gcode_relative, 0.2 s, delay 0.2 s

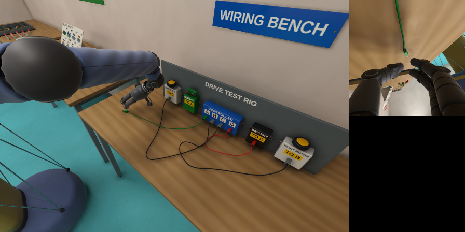R 751 -246 77, -38 61 -70, -92 -27 27, 14, tips 0 -19 176, 15 18 178, -15 17 178. Base. Camera 501 -991 648, 45 58 -67, 78 -62 -1

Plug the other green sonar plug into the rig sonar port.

G91 G1 X-1.6 Y2.2 Z0.4 A0.3 B0.9 C-0.2 S14.3
